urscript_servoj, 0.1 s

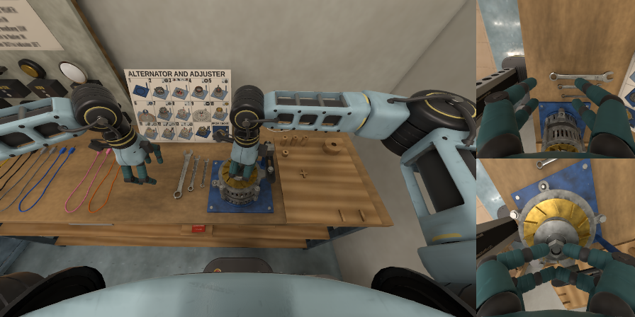R joints 91 23 -92 108 -89 89 -75, 393 -21 150, -1 -2 -100, 93 -36 0, 14, tips 19 -15 108, 19 16 108, -19 6 108, -19 -6 108. L joints 108 73 -108 128 -86 86 54, 380 260 163, 0 0 -100, 100 0 0, 55, tips 19 35 132, 19 -36 131, -19 -35 131, -19 35 131. Torso joints 740. Base. Head 0 54. Camera 127 2 578, 58 0 -82, 0 -100 0
servoj([1.5912, 0.4051, -1.6063, 1.8774, -1.5551, 1.5537, -1.3049]) # right
rq_move(222) # right
set_thumb([0.019, -0.015, 0.108]) # right
set_index([0.019, 0.016, 0.108]) # right
set_middle([-0.019, 0.006, 0.108]) # right
set_ring([-0.019, -0.006, 0.108]) # right
servoj([1.8851, 1.2665, -1.8766, 2.2337, -1.5068, 1.5054, 0.9473]) # left
rq_move(130) # left
set_thumb([0.019, 0.035, 0.132]) # left
set_index([0.019, -0.036, 0.131]) # left
set_middle([-0.019, -0.035, 0.131]) # left
set_ring([-0.019, 0.035, 0.131]) # left
set_torso([0.740])
set_base([0.000, 0.000, 0.0000])
set_head([0.0015, 0.9498])

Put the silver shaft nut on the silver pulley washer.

servoj([1.5982, 0.3937, -1.6127, 1.8920, -1.5432, 1.5425, -0.7997]) # right
rq_move(255) # right
set_thumb([0.019, -0.012, 0.106]) # right
set_index([0.019, 0.011, 0.105]) # right
set_middle([-0.019, 0.001, 0.105]) # right
set_ring([-0.019, -0.001, 0.105]) # right
servoj([1.8866, 1.2676, -1.8755, 2.2352, -1.5056, 1.5070, 0.9477]) # left
set_thumb([0.019, 0.036, 0.131]) # left
set_index([0.019, -0.035, 0.131]) # left
set_ring([-0.019, 0.034, 0.131]) # left
set_base([0.000, 0.000, 0.0001])
set_head([-0.0001, 0.9497])
